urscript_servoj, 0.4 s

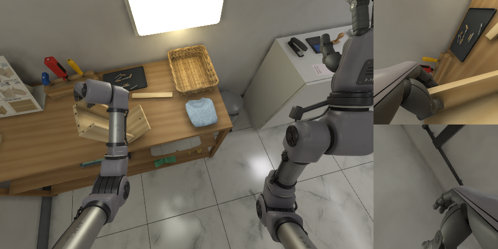R joints 20 9 137 0 -31 0, 525 -287 1409, 100 -5 -1, 2 14 99, 68, tips 14 5 124, 24 88 126, 5 88 125, -15 88 121, -37 89 109. L joints 30 2 81 -39 -82 3, 586 418 1012, -21 55 -81, -94 -35 0, 8, tips 15 -35 124, 21 -59 125, 5 -58 126, -12 -57 122, -29 -53 110. Torso joints 518. Base. Head 0 66. Camera 220 0 1608, 41 0 -91, 0 -100 0
servoj([0.3430, 0.1551, 2.3994, -0.0032, -0.5386, 0.0068]) # right
rq_move(74) # right
set_thumb([0.014, 0.005, 0.124]) # right
set_index([0.024, 0.088, 0.126]) # right
set_middle([0.005, 0.088, 0.125]) # right
set_ring([-0.015, 0.088, 0.121]) # right
set_little([-0.037, 0.089, 0.109]) # right
servoj([0.5285, 0.0352, 1.4060, -0.6806, -1.4228, 0.0527]) # left
rq_move(233) # left
set_thumb([0.015, -0.035, 0.124]) # left
set_index([0.021, -0.059, 0.125]) # left
set_middle([0.005, -0.058, 0.126]) # left
set_ring([-0.012, -0.057, 0.122]) # left
set_little([-0.029, -0.053, 0.110]) # left
set_torso([0.518])
set_base([0.000, 0.000, 0.0000])
set_head([-0.0001, 1.1499])

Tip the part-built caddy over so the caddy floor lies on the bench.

servoj([0.3446, 0.1604, 2.3976, -0.0076, -0.5382, 0.0137]) # right
rq_move(73) # right
set_index([0.024, 0.087, 0.125]) # right
set_middle([0.005, 0.089, 0.125]) # right
set_little([-0.037, 0.089, 0.110]) # right
servoj([0.4148, 0.3225, 1.5683, -0.1436, -1.4386, 0.1880]) # left
rq_move(255) # left
set_thumb([0.022, -0.078, 0.098]) # left
set_index([0.020, -0.032, 0.111]) # left
set_middle([0.005, -0.042, 0.118]) # left
set_ring([-0.011, -0.050, 0.119]) # left
set_little([-0.030, -0.053, 0.110]) # left
set_base([0.000, 0.000, -0.0001])
